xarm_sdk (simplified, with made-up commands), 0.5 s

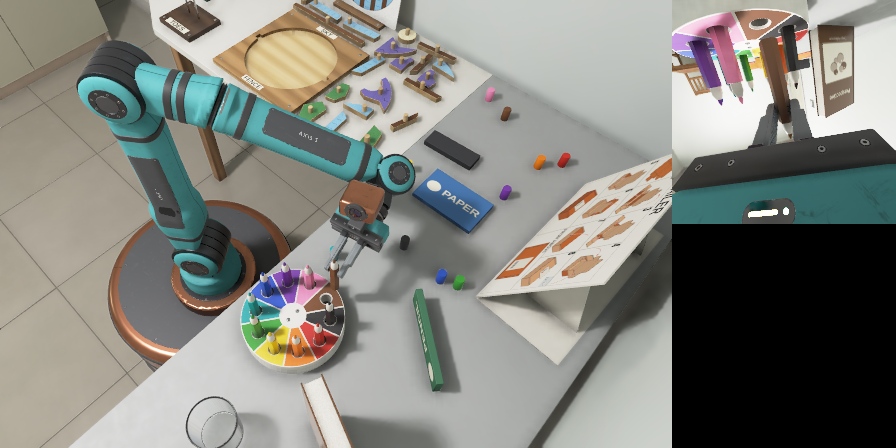R 514 -88 149, -14 -96 -23, 99 -14 -3, 19. Base. Camera 704 -513 1027, -22 50 -84, 92 39 -1
arm.set_servo_cartesian([514.1, -87.9, 149.0, -172.9, 76.8, 89.0])
arm.set_gripper_position(147)
base.move(0.0, 0.0, 0.0)

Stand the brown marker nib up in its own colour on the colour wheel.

arm.set_servo_cartesian([502.8, -107.9, 138.0, -179.4, 79.3, 80.8])
arm.set_gripper_position(102)
